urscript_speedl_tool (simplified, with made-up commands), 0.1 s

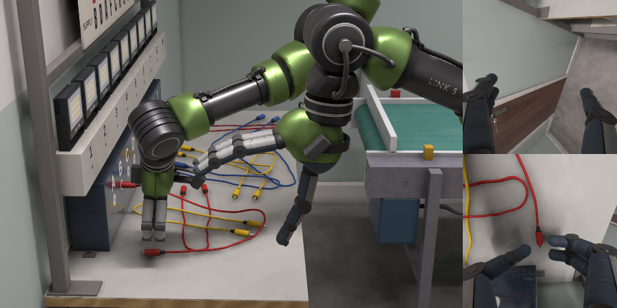R -147 602 1128, -8 100 -4, 2 -4 -100, 24, tips 0 -21 130, 12 20 131, -12 19 130. L 13 385 812, -71 70 -4, 70 71 4, 126, tips 0 75 145, 12 -74 147, -12 -74 147. Base. Camera 645, -1 37 93, 100 2 0

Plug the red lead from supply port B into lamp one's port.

right: speedl(in_tool([0.003, -0.004, 0.069, -0.01, 0.05, -0.04]), a=5)
right: rq_move(207)
right: set_thumb([0.000, 0.000, 0.000])
right: set_index([0.000, 0.000, 0.000])
right: set_middle([0.000, 0.000, 0.000])
left: speedl(in_tool([0.000, 0.000, 0.000, 0.00, 0.00, 0.00]), a=5)
left: rq_move(0)
left: set_thumb([0.000, 0.000, 0.000])
left: set_index([0.000, 0.000, 0.000])
left: set_middle([0.000, 0.000, 0.000])
set_base([0.000, 0.000, 0.00])
